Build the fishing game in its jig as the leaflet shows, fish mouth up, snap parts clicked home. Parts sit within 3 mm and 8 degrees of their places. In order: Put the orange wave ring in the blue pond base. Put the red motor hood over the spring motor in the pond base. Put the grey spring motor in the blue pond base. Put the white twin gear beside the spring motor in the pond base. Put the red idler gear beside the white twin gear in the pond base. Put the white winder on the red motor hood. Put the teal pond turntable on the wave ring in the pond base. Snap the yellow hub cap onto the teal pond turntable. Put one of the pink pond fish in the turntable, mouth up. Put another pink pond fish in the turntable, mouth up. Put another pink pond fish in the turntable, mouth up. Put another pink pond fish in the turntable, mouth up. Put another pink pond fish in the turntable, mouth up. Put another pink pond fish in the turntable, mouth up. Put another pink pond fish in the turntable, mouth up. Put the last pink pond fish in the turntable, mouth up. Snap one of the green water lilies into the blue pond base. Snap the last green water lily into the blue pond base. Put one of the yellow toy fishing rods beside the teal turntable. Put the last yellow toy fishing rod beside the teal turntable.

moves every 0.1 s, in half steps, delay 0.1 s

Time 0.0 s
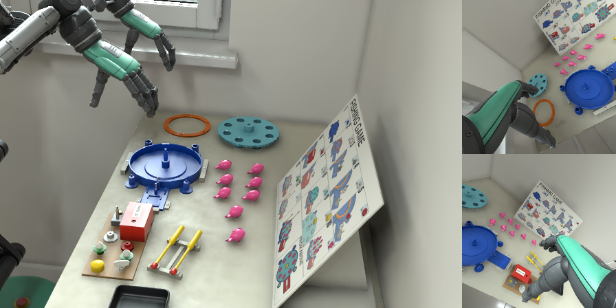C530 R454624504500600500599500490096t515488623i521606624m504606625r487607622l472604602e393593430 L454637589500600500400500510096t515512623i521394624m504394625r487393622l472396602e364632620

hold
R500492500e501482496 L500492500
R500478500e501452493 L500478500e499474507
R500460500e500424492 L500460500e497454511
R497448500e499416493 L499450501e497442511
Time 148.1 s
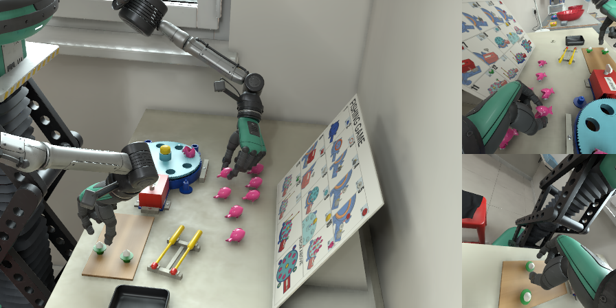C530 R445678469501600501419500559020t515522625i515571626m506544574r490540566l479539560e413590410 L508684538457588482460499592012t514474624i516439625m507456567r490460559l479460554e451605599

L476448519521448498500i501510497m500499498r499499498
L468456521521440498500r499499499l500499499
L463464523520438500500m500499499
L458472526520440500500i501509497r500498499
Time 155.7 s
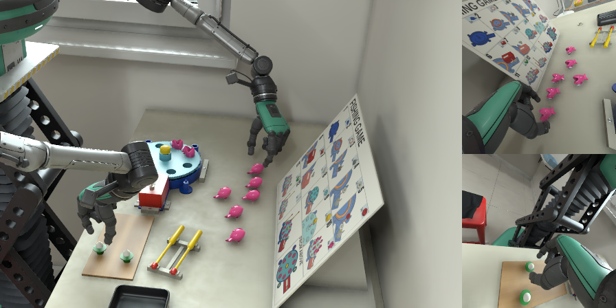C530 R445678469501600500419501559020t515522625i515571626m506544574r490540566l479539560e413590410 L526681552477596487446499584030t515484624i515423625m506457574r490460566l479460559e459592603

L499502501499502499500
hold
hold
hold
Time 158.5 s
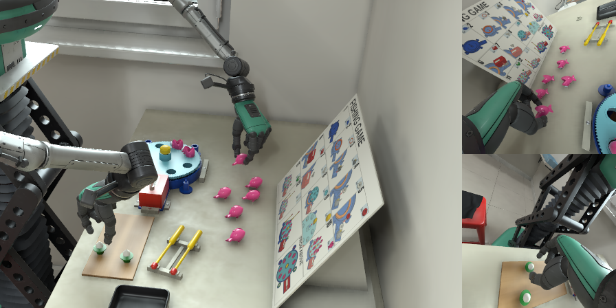C530 R445678469501600500419501559020t515522625i515571626m506544574r490540566l479539560e413590410 L515680549486599492439498579011t515472624i515437625m506456564r491459557l479459552e455587617

L456486488508488491500
L455488486508490491500
L456488485510490490500t502490497r500498499e473514524
L456488485513488487500e462534524
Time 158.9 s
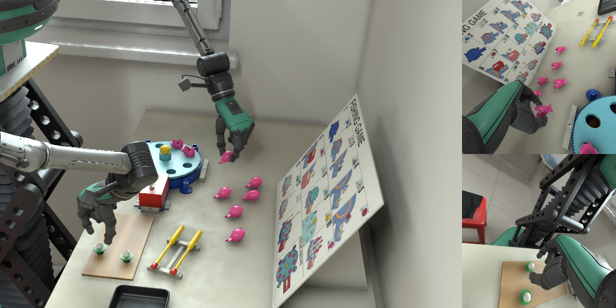C530 R445678469501600501419500559020t515522625i515571626m506544574r490540566l479539560e413590410 L506677546493600498433497574011t515472624i515437625m506455563r490459557l478458551e454579622

L440486483518482484500e452550523
L423484478524476479500e455554512
L415484475525474474500
L406486470527472470500
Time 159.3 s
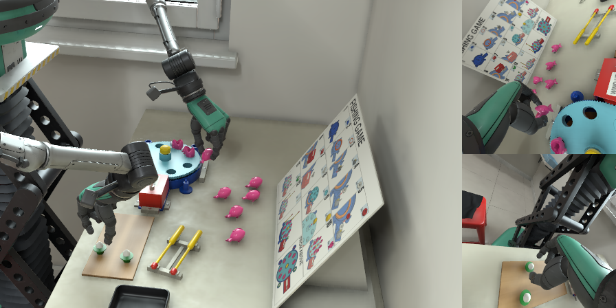C530 R445678469501600500419500559020t515522625i515571626m506544574r490540566l479539560e413590410 L493674543505599512423497564011t515472624i515437625m506455563r490457556l478458551e445588627

L405492468527472473500
L429500475521478479500
L457508486513486487500
L480510494508494494500
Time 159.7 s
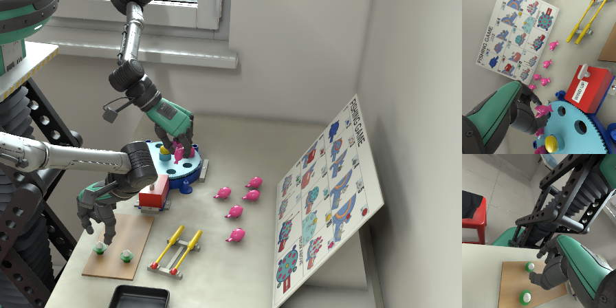C530 R445678469501600501419501559020t515522625i515571626m506544574r490540566l479539560e413590410 L477672538519594528413503549011t516472624i515437625m506455563r490457556l478458551e442600620

L493506499504498499500
hold
L500502500
hold
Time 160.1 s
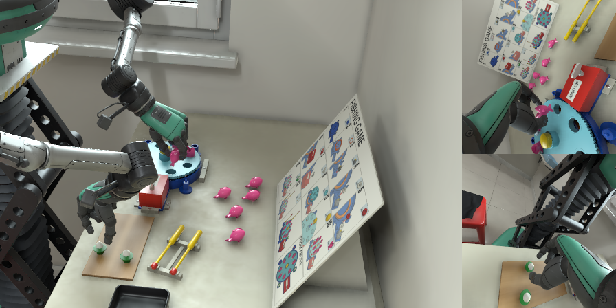C530 R445678469501600500419501559020t515522625i515571626m506544574r490540566l479539560e413590410 L475673538519593531412503547011t516472624i515437625m506455563r490457556l478458551e441603618

hold
L501508496504500501500
L500516494506502503500
L499518496506502500500
L497518500507500499500
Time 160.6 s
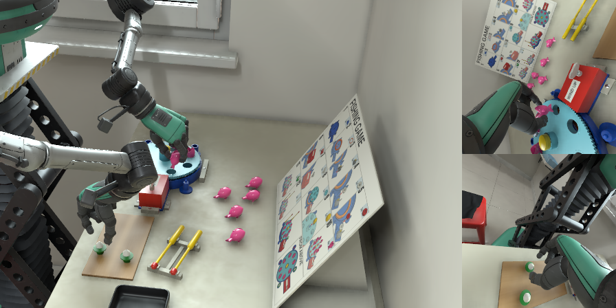C530 R445678469501600500419501559020t515522625i515571626m506544574r490540566l479539560e413590410 L476675537519593533412501548011t516472624i515437625m506455563r490457556l478458551e442604616

L494514497517500491500e508514472
L491508497527500484500e511520455
L491504492532500481500
L490508490535500481500
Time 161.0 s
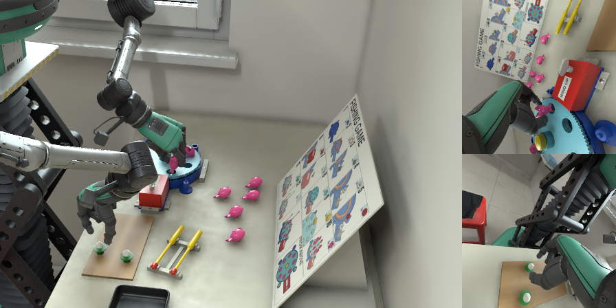C530 R445678469501600500419501559020t515522625i515571626m506544574r490540566l479539560e413590410 L475677537524587543412500548011t516472624i515437625m506455563r490457556l478458551e443607610

L491510489537500480500
L491510489537500480500
L493508487535500481500
L493508487532500481500
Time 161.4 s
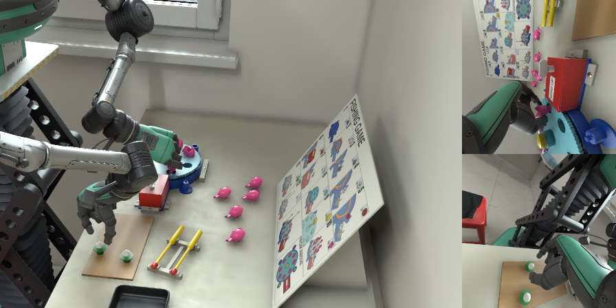C530 R445678469501600500419501559020t515522625i515571626m506544574r490540566l479539560e413590410 L473679536535569563412500548011t516472624i515437625m506455563r490457556l478458551e443613597

L494506492524500487500
L497504494513500493500
L499502499506500497500t500490497
L500500500
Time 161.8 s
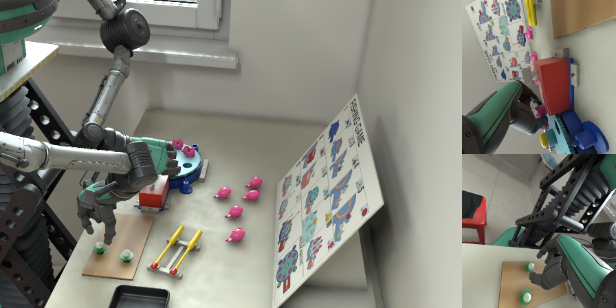C530 R445678469501600500419501559020t515522625i515571626m506544574r490540566l479539560e413590410 L473679535541554574412500548011t516472624i515437625m506455563r490457556l478458551e442616588

hold
hold
R499486496t500498500i500502500 L500502500t500492498i501507498
R499470490t500497500i500503500 Lt500497500i500502500
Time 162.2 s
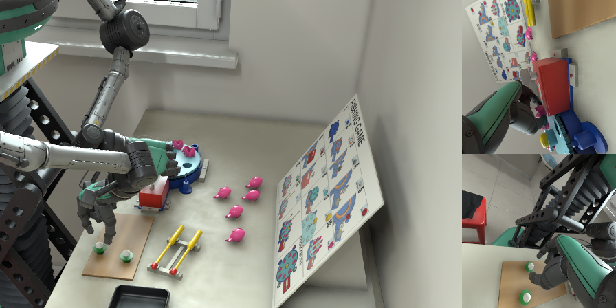C530 R445678469501600500419501559020t515522625i515571625m506544574r490540566l479539560e413590410 L473680534541552575412500548011t515472624i515437625m506455563r490457556l478458551e442616587

R498446470 L500502500t500501500i500499500
R494428452 Lt500501500i500499500
R492422436 Lt500502500i500498500
R491430432 L499498499t500502500i500498500
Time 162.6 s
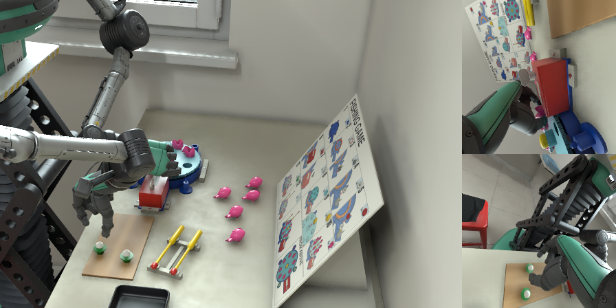C530 R445670465501600500419501559024t515520625i515574626m506544574r490540566l479539560e409584405 L473680535541552575412500548013t515473624i515435625m506455563r490457556l478458551e442616587

R494456443 L494488492t500506500i500494500m500500502r500501501l500501501e508496494
R497482463 L494476480499500501500t501509500i500490500m500501506r500501502l500502504
R498500482 L508464458494504506500r500502506l500501503
R500504494 L524460436486506514500i500494500m500500506r500501504l501501506
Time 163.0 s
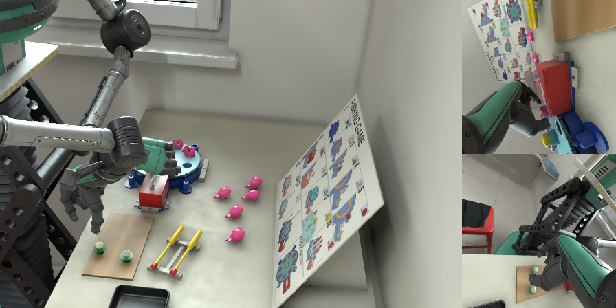C530 R443658452501600501419501559024t515519625i515574626m506544574r490540566l479539560e402576400 L472678533541553574412500548022t515479624i515428625m506456565r490458557l478460553e443616586

L548472426473512524500m500500506
R500502500 L566490427461518534500r500500502l501501504
L577498430455520540500e531470525
L579500431452522543500m500500501r500500502l500500501e531468522
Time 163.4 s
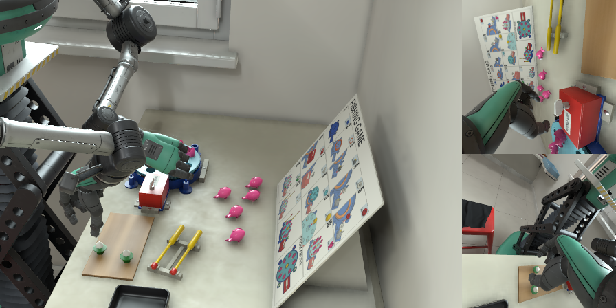C530 R443659451501600501419501559024t515519625i515574626m506544574r490540566l479539560e401576400 L481673518537571561417495556029t515483624i515423625m506457573r490459562l479461558e447612585

L580500430452522543500r500500502e528470514
L581502429451522541500r500500502e525474503
L581504429451522541500r500500502
L580506430454520541500
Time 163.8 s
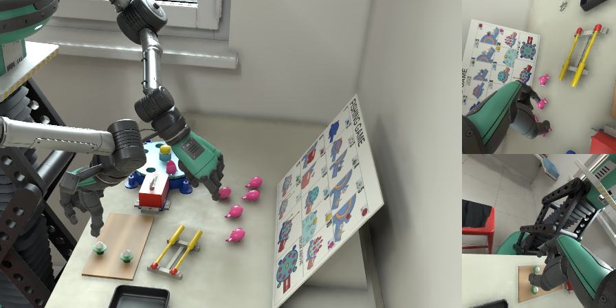C530 R443659451501600500419501559024t515519625i515574626m506544574r490540566l479539560e401576400 L496674502518594529429492570029t515484624i515423625m506457574r490459564l479461560e453606587

L574512436456520539500
L567518446459516533500
L546522467469510523500
L523522486479506513500
